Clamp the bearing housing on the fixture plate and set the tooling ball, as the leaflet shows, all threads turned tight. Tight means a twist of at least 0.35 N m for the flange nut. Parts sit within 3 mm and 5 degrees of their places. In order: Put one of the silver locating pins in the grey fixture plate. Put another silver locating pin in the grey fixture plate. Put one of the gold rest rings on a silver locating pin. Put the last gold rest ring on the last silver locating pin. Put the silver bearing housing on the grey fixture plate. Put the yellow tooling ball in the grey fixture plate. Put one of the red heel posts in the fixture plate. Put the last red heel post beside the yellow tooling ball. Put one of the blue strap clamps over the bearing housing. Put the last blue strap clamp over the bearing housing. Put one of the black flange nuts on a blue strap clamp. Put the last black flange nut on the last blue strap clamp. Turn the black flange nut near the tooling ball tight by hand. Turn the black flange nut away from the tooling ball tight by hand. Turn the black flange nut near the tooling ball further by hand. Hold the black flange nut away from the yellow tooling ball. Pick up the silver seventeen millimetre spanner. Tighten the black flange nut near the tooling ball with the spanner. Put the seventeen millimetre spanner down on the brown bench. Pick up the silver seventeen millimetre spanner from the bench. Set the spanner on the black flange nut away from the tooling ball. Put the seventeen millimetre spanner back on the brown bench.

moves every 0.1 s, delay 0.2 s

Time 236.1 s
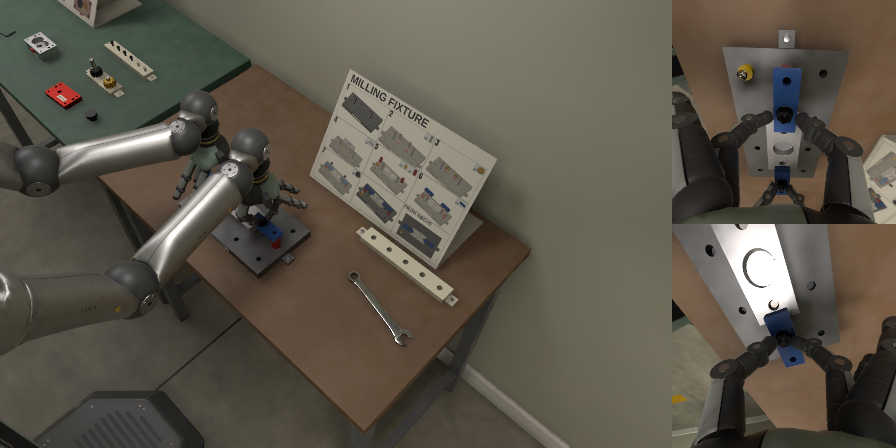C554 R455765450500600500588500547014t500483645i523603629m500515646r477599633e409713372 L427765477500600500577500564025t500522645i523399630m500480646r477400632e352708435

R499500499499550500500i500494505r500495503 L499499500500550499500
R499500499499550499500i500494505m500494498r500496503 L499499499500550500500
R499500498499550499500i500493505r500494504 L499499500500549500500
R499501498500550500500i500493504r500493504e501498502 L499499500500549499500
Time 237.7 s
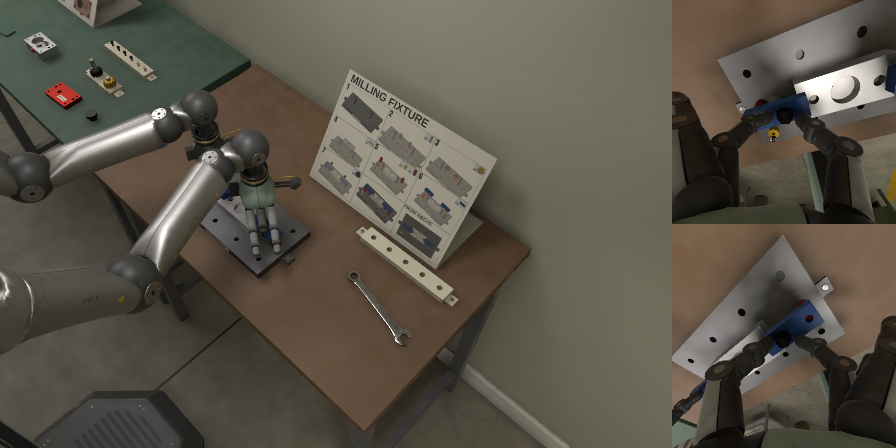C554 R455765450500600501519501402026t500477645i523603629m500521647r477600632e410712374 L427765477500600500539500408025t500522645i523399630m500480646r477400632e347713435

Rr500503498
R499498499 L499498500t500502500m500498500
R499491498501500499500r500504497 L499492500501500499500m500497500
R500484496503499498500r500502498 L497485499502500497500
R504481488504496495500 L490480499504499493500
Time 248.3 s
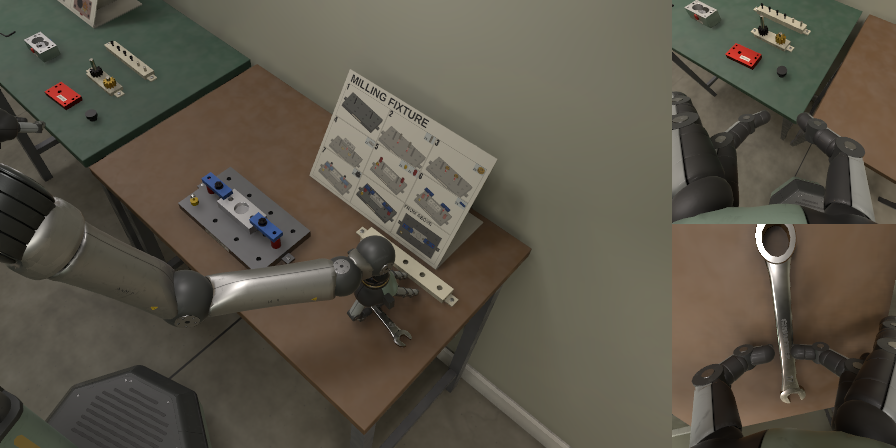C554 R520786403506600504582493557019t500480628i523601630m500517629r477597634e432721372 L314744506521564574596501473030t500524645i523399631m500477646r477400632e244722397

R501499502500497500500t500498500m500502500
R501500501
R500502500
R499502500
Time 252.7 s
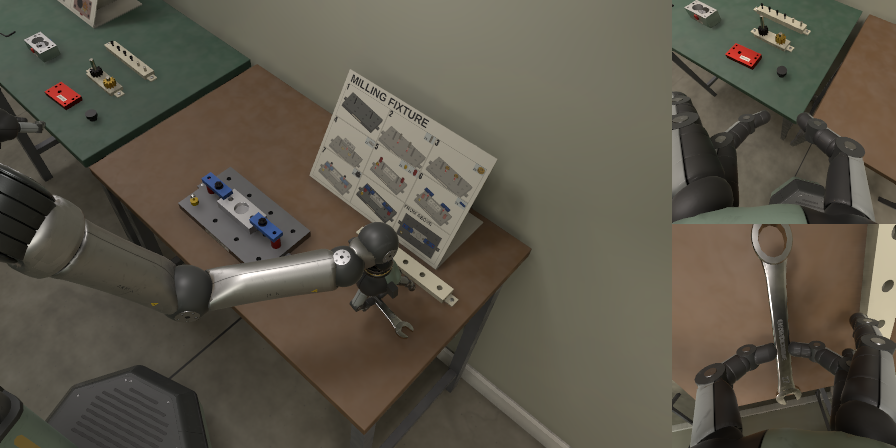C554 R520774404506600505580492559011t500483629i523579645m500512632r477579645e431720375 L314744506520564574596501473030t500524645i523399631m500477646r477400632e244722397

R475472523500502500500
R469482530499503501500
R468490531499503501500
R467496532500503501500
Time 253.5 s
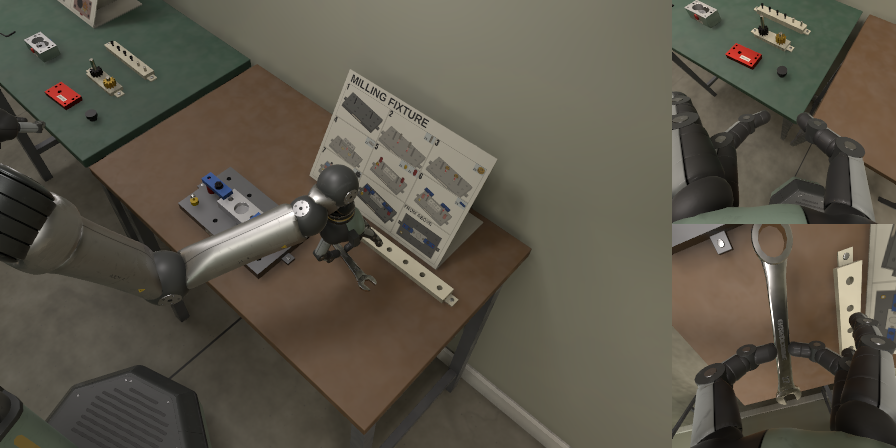C554 R500758424505600504584493553011t500484629i523579645m500512632r477579645e419724385 L314744506520564574596501473030t500524645i523399631m500477646r477400632e245722397

R467499532500503501500e487502508
R467499533500503500500e488502506
R466499532500504500500
R466498533500504500500
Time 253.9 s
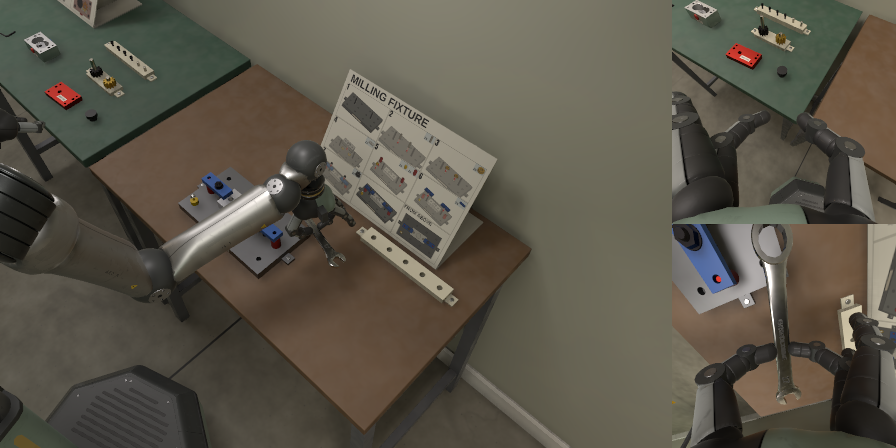C554 R485758439505600503587494549011t500484629i523579645m500512632r477579645e412726387 L314744506520564574596500473030t500524645i523399631m500477646r477400632e244722397

R467498532500503500500
R467499532500503501500
R466499533501503501500
R466499533501503500500i500499500m500486490r500499500
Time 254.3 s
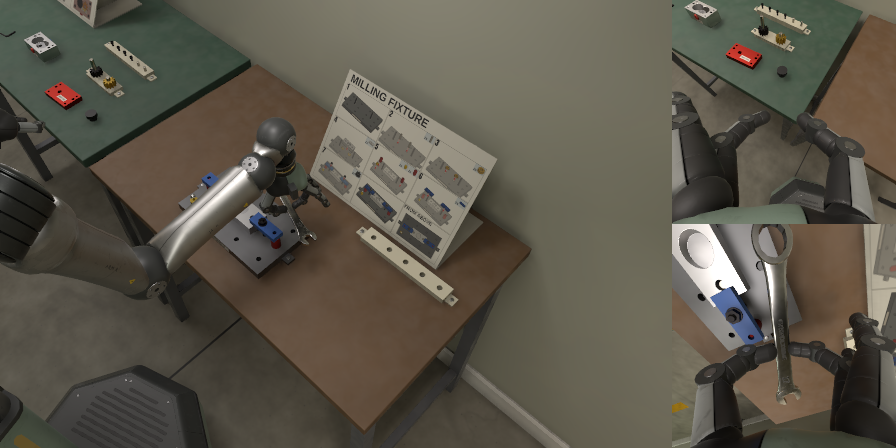C554 R470758453506600503589494544011t500484629i523579645m500512632r477579645e408726389 L314744506521564574596500473030t500524645i523399631m500477646r477400632e244722397

R467498532500503500500
R467498532500504500500
R467499532501504500500
R467499532501503500500
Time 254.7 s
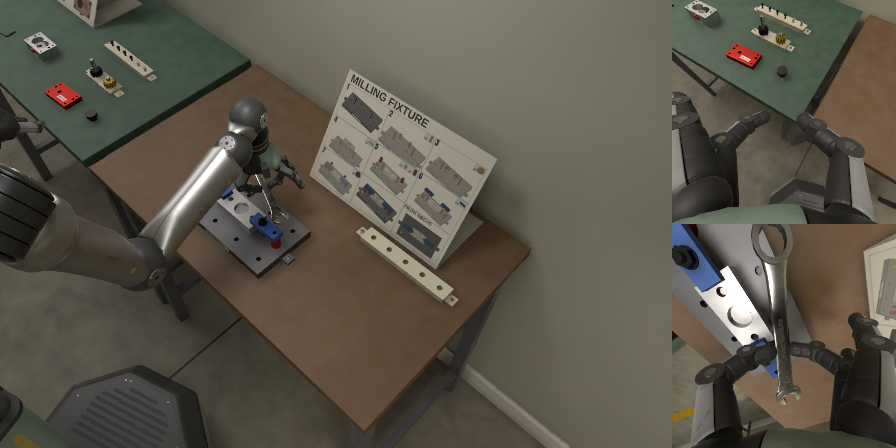C554 R455758468505600502591494540011t500483629i523578645m500512632r477578645e406725393 L314744506521564574596500473030t500524645i523399631m500477646r477400632e244722397

R467498532501503500500
R466498532500503500500
R467498532500503500500
R467498533501503500500
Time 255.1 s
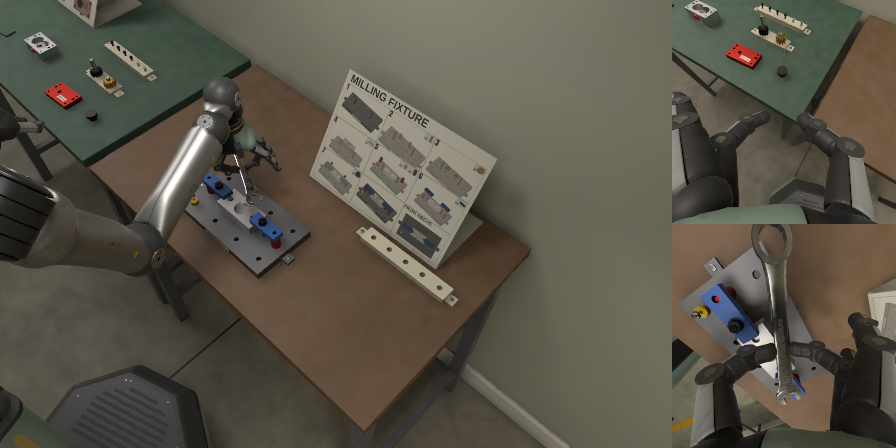C554 R441758483506600503594494535011t500483629i523578645m500512632r477578645e405722400 L314744506521564574596500473030t500524645i523399631m500477646r477400632e244722397

R467499532501504500500
R468500530501504500500
R471502527501503499500
R479509519
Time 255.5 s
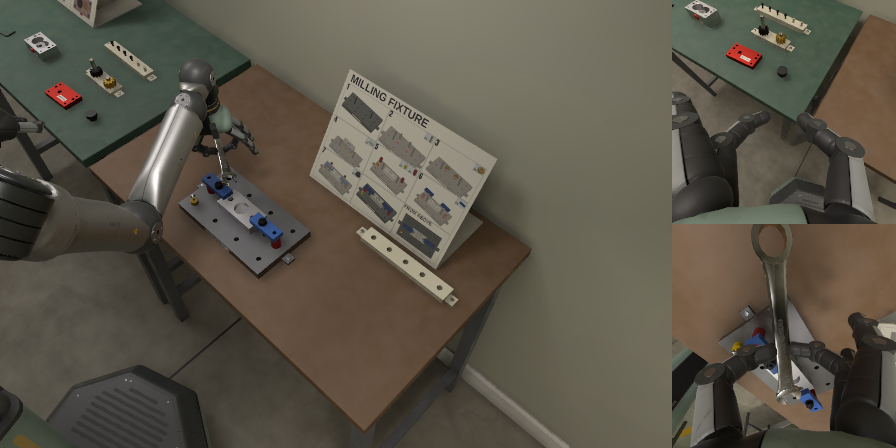C554 R426758498506600502595493530011t500483629i523578645m500512632r477578645e403717409 L314744506521564574596500473030t500524645i523399631m500477646r477400632e244722397

R488515511
R495517504
R499513500
R500507498
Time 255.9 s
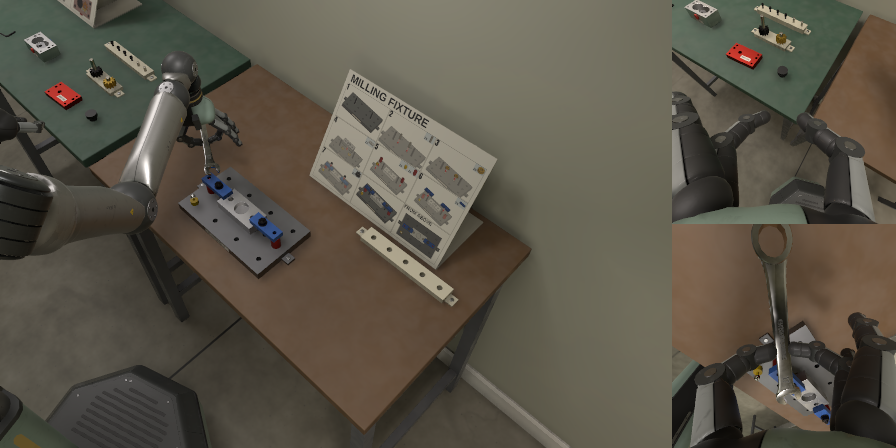C554 R416762507507600502596492527011t500483629i523578645m500512632r477578645e401713416 L314745506521564574596500473030t500524645i523399631m500477646r477400632e244722397

hold
hold
hold
hold
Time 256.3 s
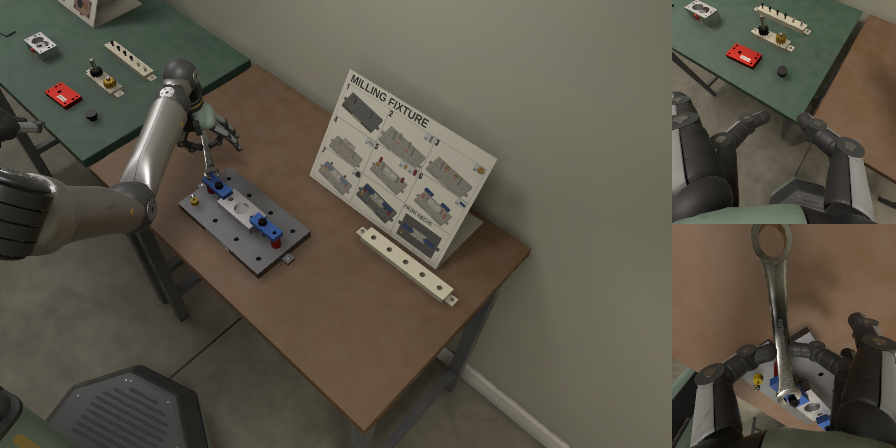C554 R416766507507600502596492527011t500483629i523578645m500512632r477578645e401713416 L314744506521564574596500473030t500524645i523399631m500477646r477400632e244722397

hold
hold
hold
R500499499500501500500
R501499498
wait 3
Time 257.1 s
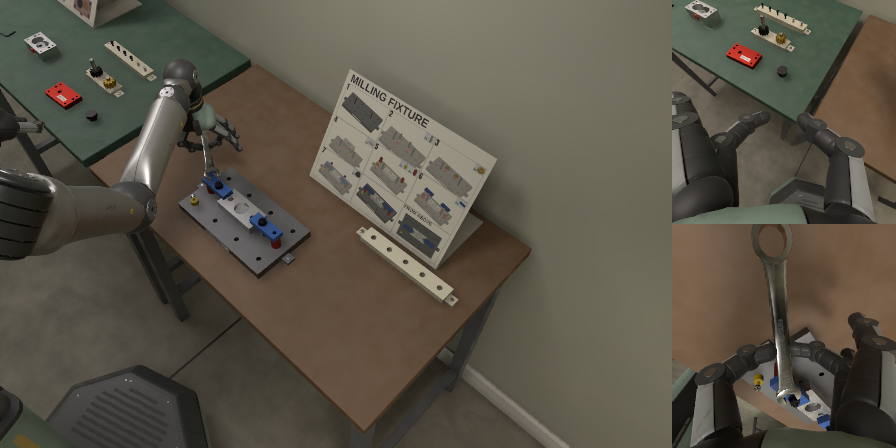C554 R416766507507600502596492526011t500483629i523578645m500512632r477578645e401713416 L314744506521564574596500473030t500524645i523399631m500477646r477400632e244722397

R501500498501500498500
R502501497501500496500
R503501496501500495500t500507497m500485489
R502501497502500495500
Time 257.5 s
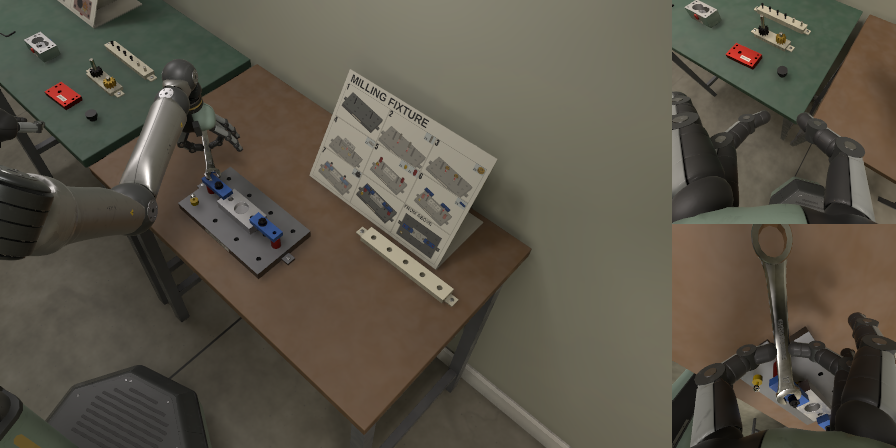C554 R416767507509600503596490526011t500483629i523578645m500512632r477578645e401713415 L314744506521564574596500473030t500524645i523399631m500477646r477400632e244722397

R501501497502500496500
R501501497501500497500
R501500498
hold
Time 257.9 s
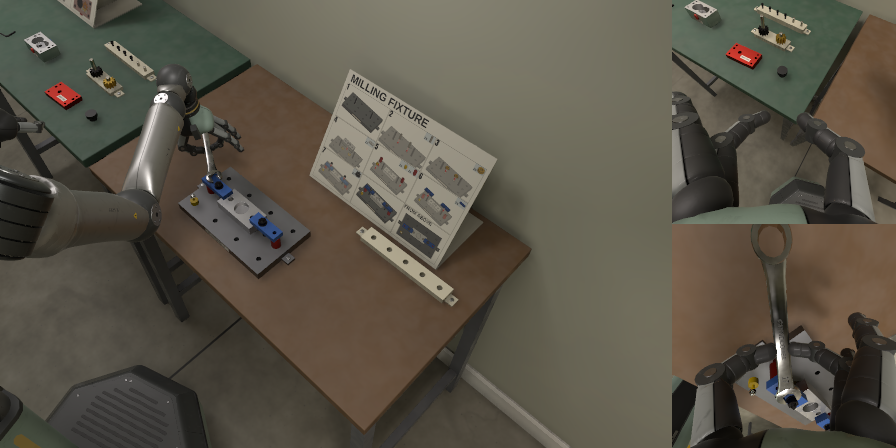C554 R417768506516599505595483526011t500483629i523578645m500512632r477578645e403715413 L314744506521564574596500473030t500524645i523399631m500477646r477400632e244722397

hold
hold
hold
R500498499499501502500
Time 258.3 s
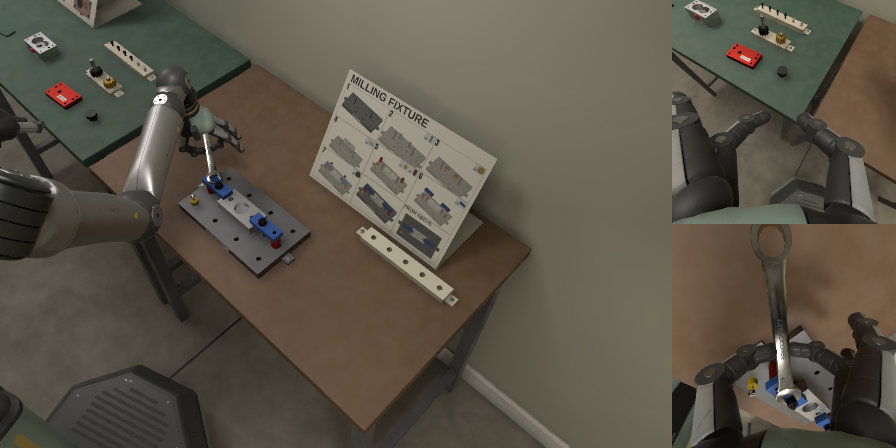C554 R417768506517598505595483526011t500483630i523578645m500512632r477578645e403715412 L314745506521564574596500473030t500524645i523399631m500477646r477400632e244722397

R500498499499501504500
R500499499499501504500
R500500498499500503500
hold
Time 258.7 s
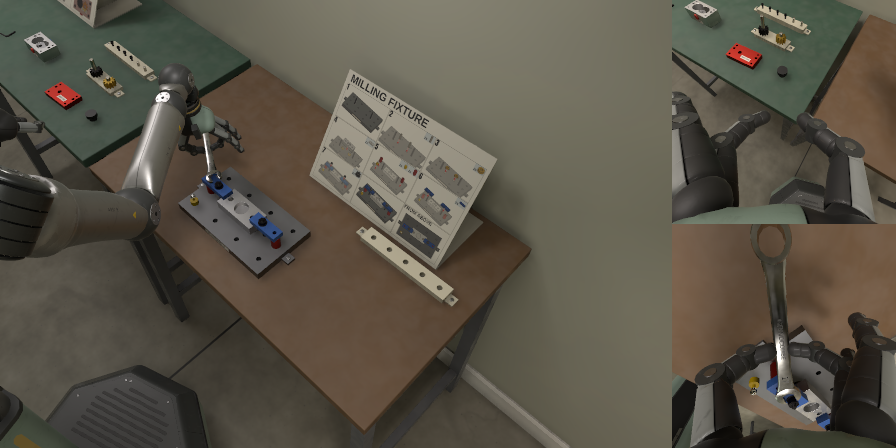C554 R417768506513599504596486525011t500483630i523578645m500512632r477578645e402714413 L314744506521564574596500473030t500524645i523399631m500477646r477400632e244722397

R500499499500500501500
hold
hold
R500498498
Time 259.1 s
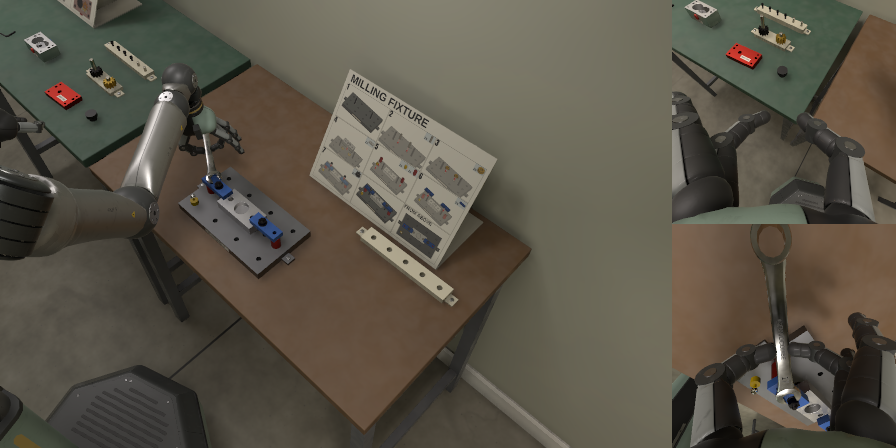C554 R417768506511599503596489525011t500483630i523578645m500512632r477578645e402714414 L314744506521564574596500473030t500524645i523399631m500477646r477400632e244722397

hold
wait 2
R501499497500500501500
R503499495
R503498494500500501500
